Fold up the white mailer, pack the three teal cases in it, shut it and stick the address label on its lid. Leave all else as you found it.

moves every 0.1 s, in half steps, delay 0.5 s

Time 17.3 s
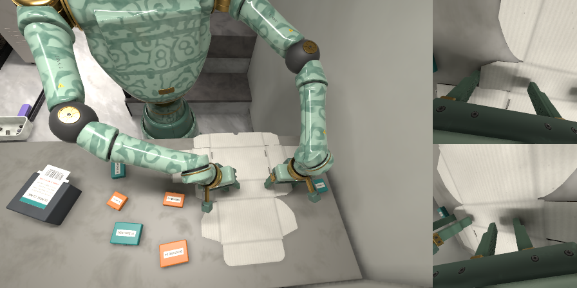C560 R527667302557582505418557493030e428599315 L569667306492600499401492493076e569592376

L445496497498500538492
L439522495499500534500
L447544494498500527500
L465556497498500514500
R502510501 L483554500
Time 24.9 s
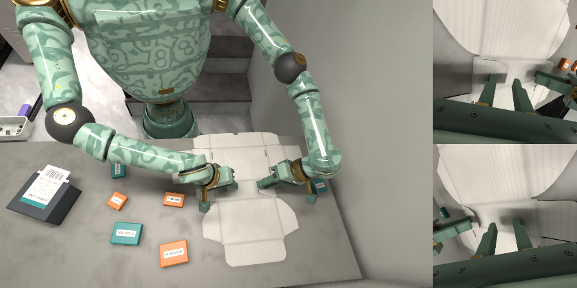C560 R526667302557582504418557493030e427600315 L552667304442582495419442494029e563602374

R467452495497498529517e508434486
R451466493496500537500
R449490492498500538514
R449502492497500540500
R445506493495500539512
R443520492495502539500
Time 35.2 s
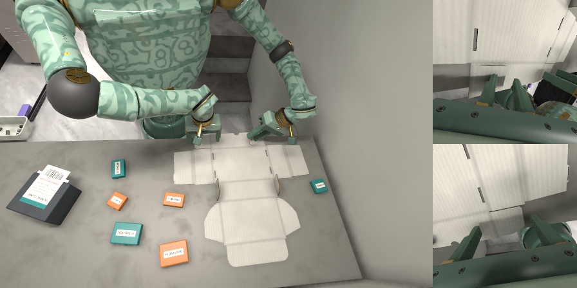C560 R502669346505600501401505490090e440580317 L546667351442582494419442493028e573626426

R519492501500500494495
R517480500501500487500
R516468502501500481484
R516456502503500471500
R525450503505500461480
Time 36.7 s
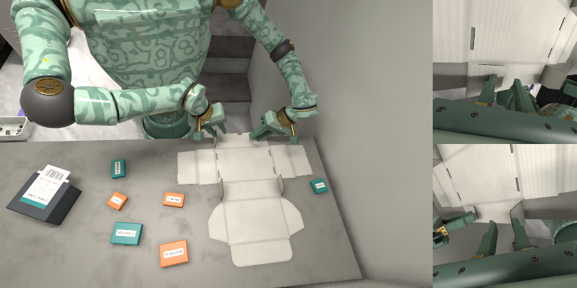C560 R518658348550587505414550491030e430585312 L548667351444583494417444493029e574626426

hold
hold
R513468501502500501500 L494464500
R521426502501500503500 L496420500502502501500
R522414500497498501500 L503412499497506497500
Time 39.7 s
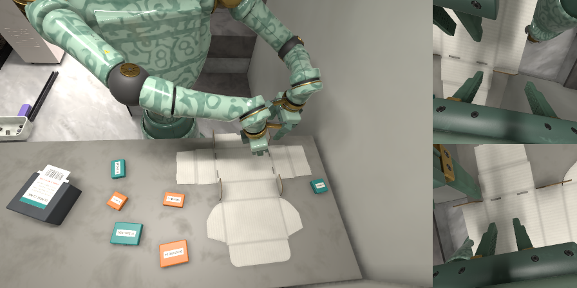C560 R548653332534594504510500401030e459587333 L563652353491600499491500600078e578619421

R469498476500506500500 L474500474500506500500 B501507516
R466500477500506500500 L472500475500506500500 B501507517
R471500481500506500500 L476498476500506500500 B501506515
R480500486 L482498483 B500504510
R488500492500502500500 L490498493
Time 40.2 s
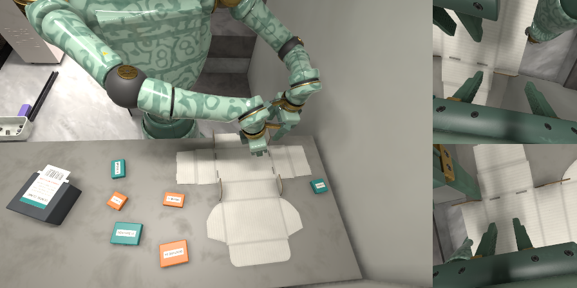C560 R548653332534594503510500400030e458586330 L563652352491600499491500600078e579619421

hold
R497498501
hold
hold
R496546503 L496534503
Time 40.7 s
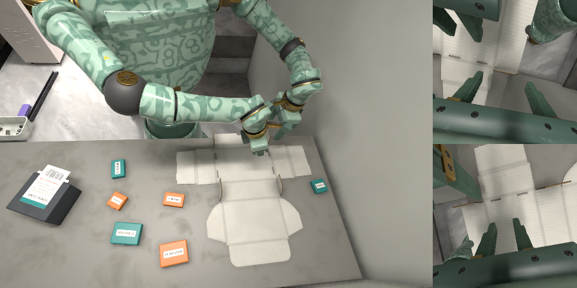C560 R549653332534594503510500401030e459585325 L563652353491600499491500600078e580620421

R495590502 L493566501
R496594503 L494572499
R499568502 L499556497e462544504
R499536502 L501528489
L500502482
L503484479
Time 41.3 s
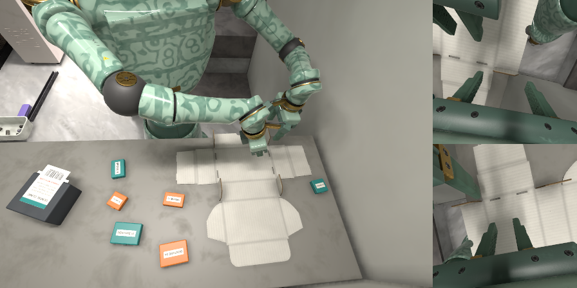C560 R548659332534594503510500400030e459591326 L562657353491600499491500600078e577625422

L504476482500500500497
L504470478
L503468470498500499497
L503470466
L505474462497500501494
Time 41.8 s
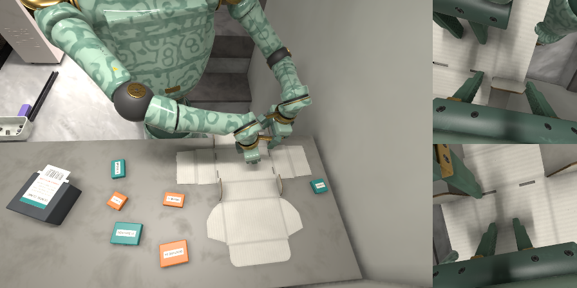C560 R548669332534594503510500400030e460596329 L562666351491600500491500600078e572629420

L505480458
L504486455497500501497e499484464
L503494453e493488463
L505502449
L505512449
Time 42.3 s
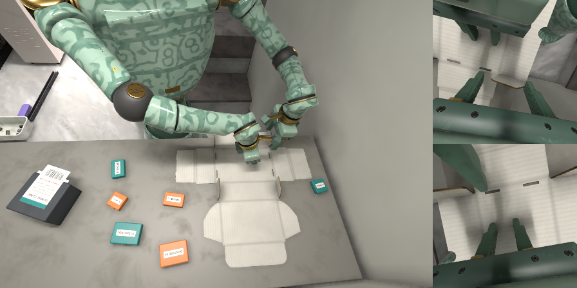C560 R548669332534594503510500400029e460596329 L563658345492600500491499600069e575624412

R500508504 L506520454
R500478504 L504522473
R500442504502498501505 L502516492
R502414505500500500500e494442480 L501512503496500498500
R499412511500500500509e495436482
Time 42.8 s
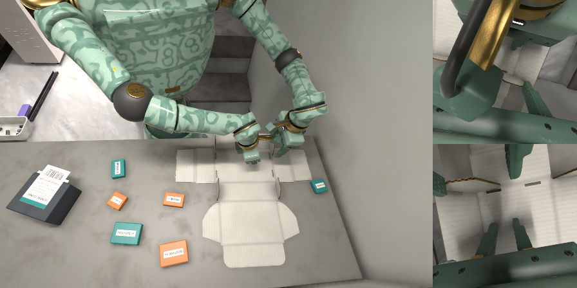C560 R548669332534594503510499400029e460596329 L564654333491600501491498600066e573620401

R498432532
R495462551
R495506553
R496542540500500500497
R499558521
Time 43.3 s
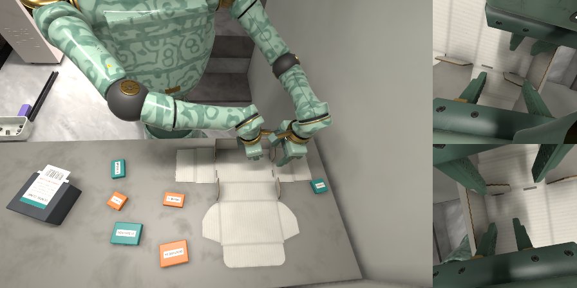C560 R548657333534594503510499400030e458586325 L564656328491600500491499600066e570620398

R501556507500500500494
R500538500
R500520500500500500470
R500508500
R501506503 L500508500497500501503
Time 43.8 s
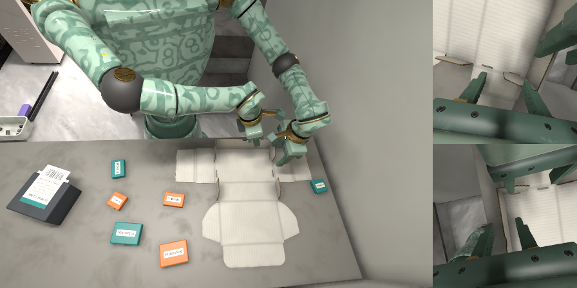C560 R546656344534594503510500401036e460586326 L564656328491600500491499600066e570620398

R500510504 L502486487
R501514503 L502468472498500499504
L505472452
L508488433498500499505
L510498409
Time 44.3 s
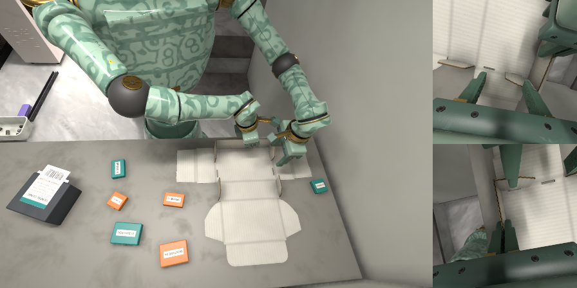C560 R546662343535594503509500400003e460589327 L564656329491600500491499600066e570620398

L512500401
L507500435
hold
L504500497
R501514503 L503500499
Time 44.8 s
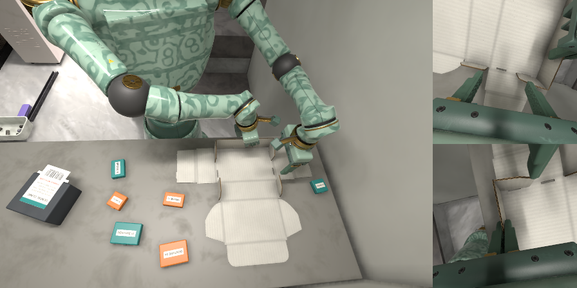C560 R546662344535594502509499400003e460589327 L565651317491600500491499600078e564613384

hold
hold
hold
hold
L504502500
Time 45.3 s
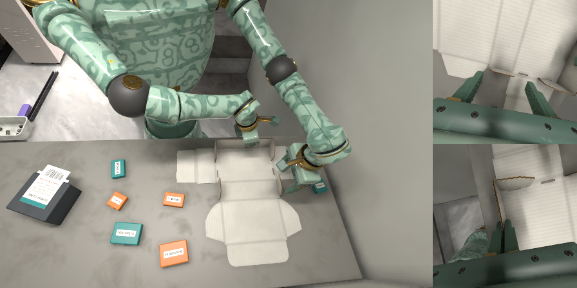C560 R546662344535594502509499400003e460589327 L566651306491600500491500600078e559608376

hold
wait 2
L504534497500502500500
L505568494500504500500
L504576495
L502558501
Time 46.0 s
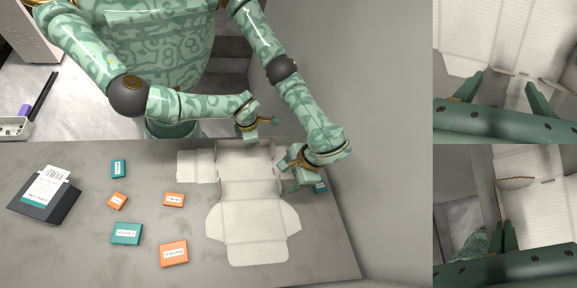C560 R546662344535594502509499400003e460589327 L567652306492600499491500600078e559608376

L499532511
L499508520
L499488520
L501480521500500500497
L501476521
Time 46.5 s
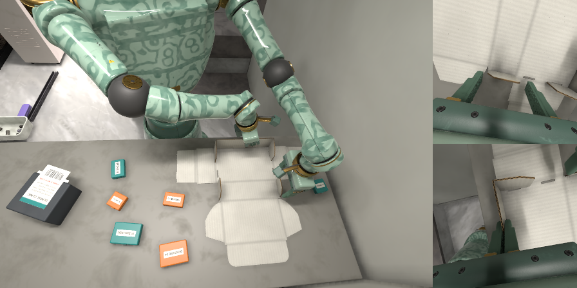C560 R546662344535594502509499400003e460589327 L567664305491600500493499600078e556611376

L500478527504500502497
L500478529e511512519
L501482531504500502494
L500488533
L499492535504500500497
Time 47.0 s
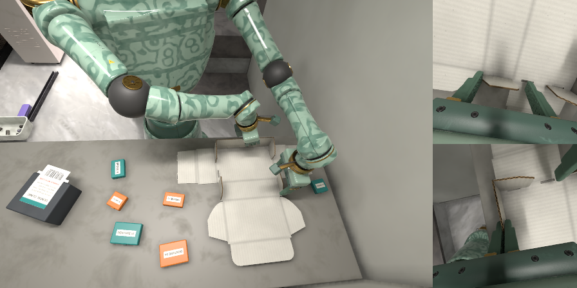C560 R547662344535594504511500401003e460589327 L567663309492600498493502600077e560615381

L500496538
L500500542
L499504544505500503500
L498510546
L498516541
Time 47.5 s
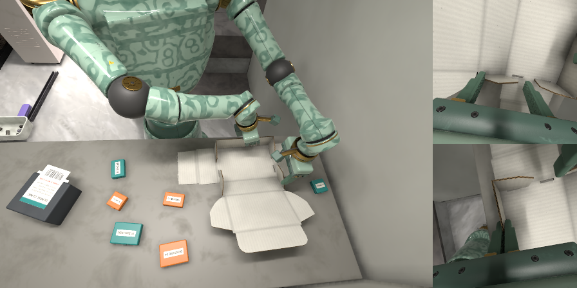C560 R547662345535594505512501401003e460590327 L566656315492600497493502600068e564618387

L500520533
L499520520
L500520509
hold
L502516501506500501491
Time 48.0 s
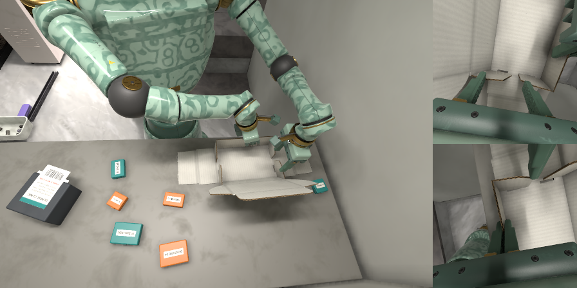C560 R547662345535594504512500401003e460590327 L565655326492600497493503600068e570620397

hold
L504514497
hold
R501514494499502502521
hold
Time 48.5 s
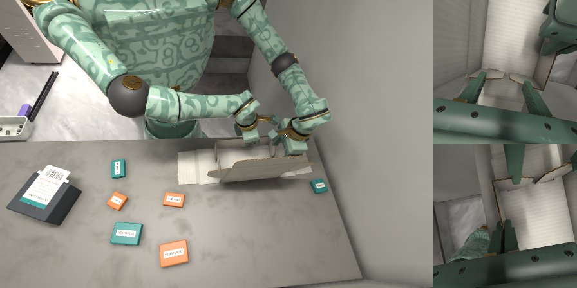C560 R547662345535594504512500401003e460590327 L565656329492600497493502600067e571621399

hold
R501500498
R501492498
R501456498
R499420497500504500500
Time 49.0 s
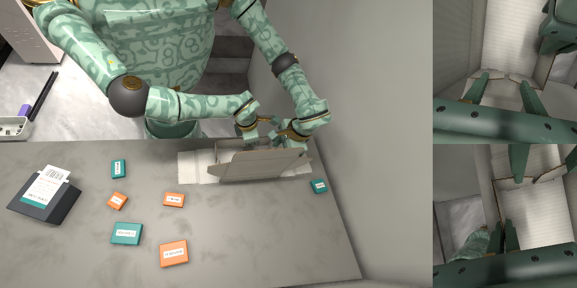C560 R546664344534594504511500401024e460591327 L565656329491600498493501600058e571621399

R491426496503514504500e494440486
R478452494508528506496e491450487
R453472486511538510500e474456476
R428480479514546511493e456458463
R410486475514548511500e440456458
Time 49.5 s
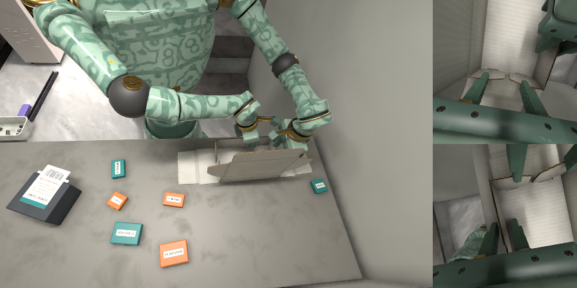C560 R546657344534594503510500401024e459585325 L565656329491600498493501600058e571621399

R404492469514550511497e435458460
R410496470513550511500
R419502470512550512497
R428504470511550514500
R432506470508550515500
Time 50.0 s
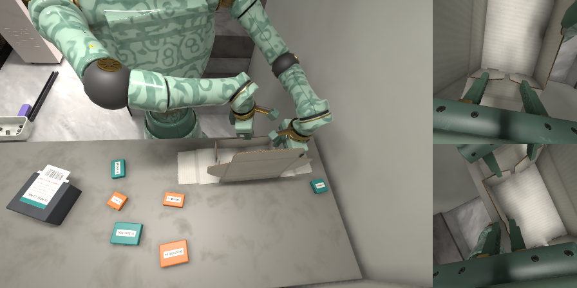C560 R534646341529596501478508403017e450572318 L565656329491600498493501600058e571621399

R432508470506550514500
R432508470506550514496
R431510469509550513500
R428512470507548512495
R423520472505546513500
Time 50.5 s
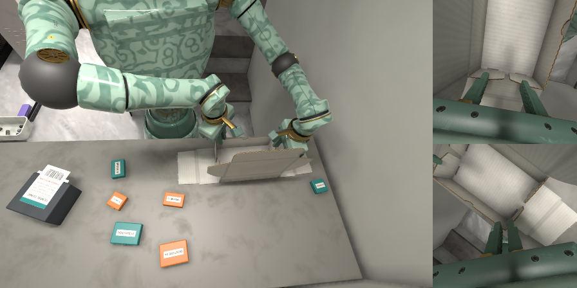C560 R512646334520598500436513424011e437563311 L565656329491600498493501600058e570621399

R418530472503544512500
R412546475502544510500
R414552481502540510500
R445536489501524507500e467516491
R482514496
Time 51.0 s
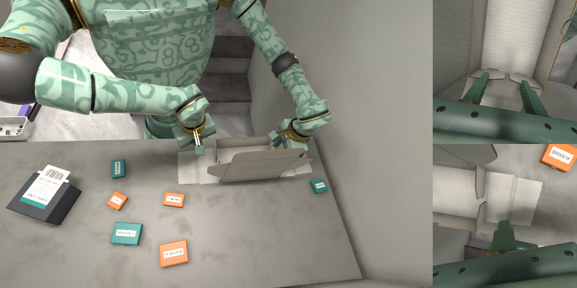C560 R493648326508600500408507461000e426559309 L565656329492600498493501600058e570621399

R499502497499502502500
hold
hold
R503500499
hold
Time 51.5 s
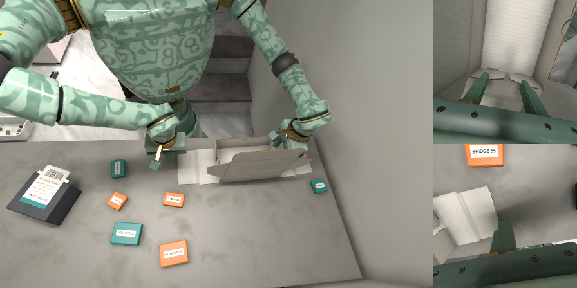C560 R474658321501600500400501492000e416561306 L565656329492600499493501600058e570621399

R504500497
R504500495
hold
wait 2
R508530493500494500500
R515556487500492500500
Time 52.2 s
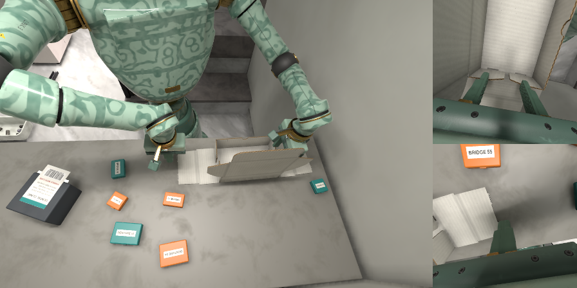C560 R474658321500600500400500492000e417561306 L565656329492600498493501600058e570621399

R511560490500494500500e510558494
R506548496e495556493
R505532498
R507518499500500500500
R513508500
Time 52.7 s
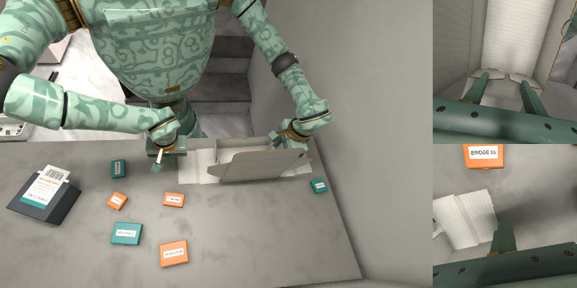C560 R476664320500600500401500489000e419566306 L565656329491600499493501600058e570621399

R519502502
R517492502
R515480501
R513468500
R517462502
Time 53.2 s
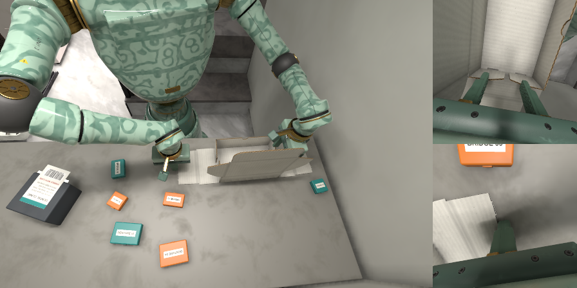C560 R477671320500600500401500488000e420574305 L565656329492600499493501600058e571621399

R525462503502500492500
R534464503502500486500
R540468504502500481500
R539474506502500477500
R506486501504500469500
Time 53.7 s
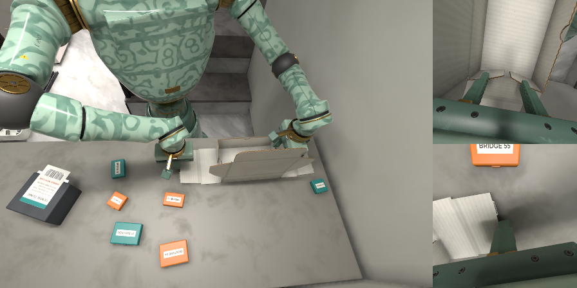C560 R480665320499600500401499488000e421571306 L565656329492600499493501600058e570621399

R470502497507500463500
R452524495506500465500
R453540495503500470500
R472530498502500483500
hold
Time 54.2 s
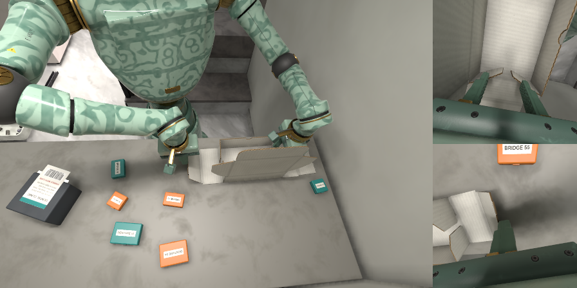C560 R486658320517598502402517488000e414569305 L566656329491600499493501600058e570621399

hold
hold
hold
hold
hold
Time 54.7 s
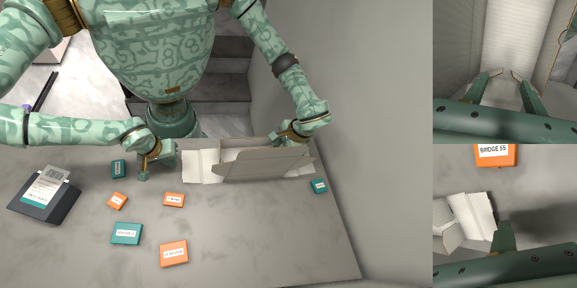C560 R477664319537593504408538489000e394579305 L566656329492600499493501600058e571621399

R500502500
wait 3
L504514502
L509514504
L513514504
L515516505
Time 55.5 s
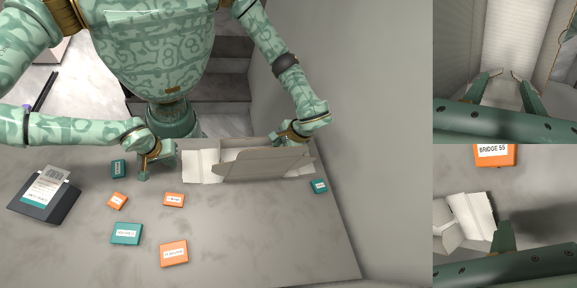C560 R477664319537593504408537489000e394579305 L566656329492600499493501600058e570621399

L513516506
hold
hold
hold
R511520492501500494500
R521538484502502487500
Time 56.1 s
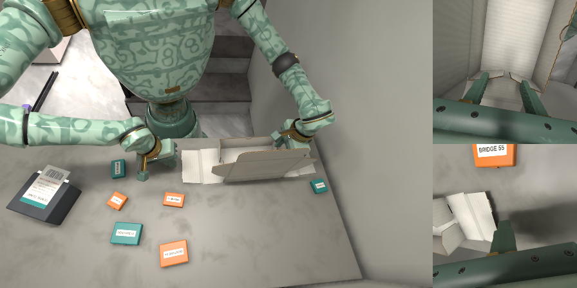C560 R477664319537593504408537489000e394579305 L568656329491600499493501600058e571620399

R526530488502502483500
R528508498501502479500
R528494502502500477500
R528490502503500479500
R532490502502500486500
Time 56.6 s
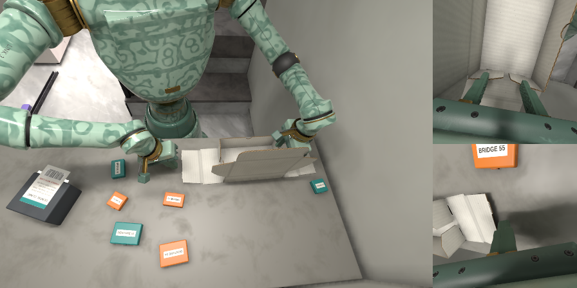C560 R479668318541591505410541490000e394583305 L568656329491600499493501600058e571620399

R536492504
R536486504496500498500
R536480504492500498500
R540466504487500498500
R544452506486500498500
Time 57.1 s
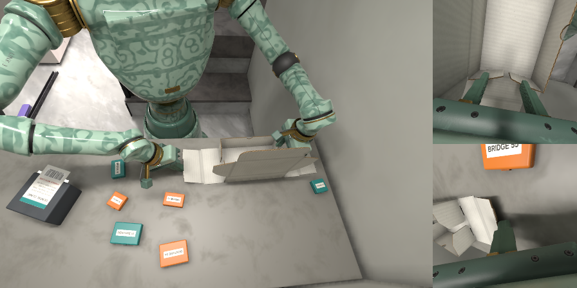C560 R486668318556582506418557491000e391589307 L568656329492600499493500600058e571620399

R550446506486500498500
R556450504486500498510e552474494
R557462501486500498500e553482496 L497516501
R552478498483500498530e547496498
R545496495483500498500e546508502
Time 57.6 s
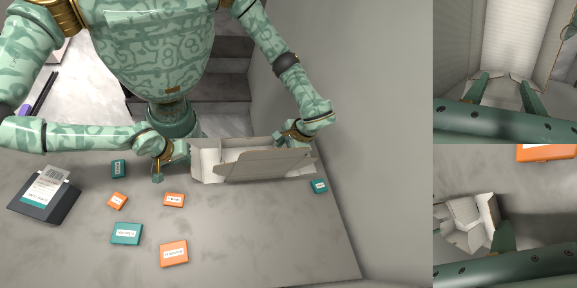C560 R495660319558582500419557487000e398588305 L568656329492600499493500600058e571620399

R539506492481500498524
R537510491481500498500
R537510491480500499508
R539510492481502502500
R538508494480504506490
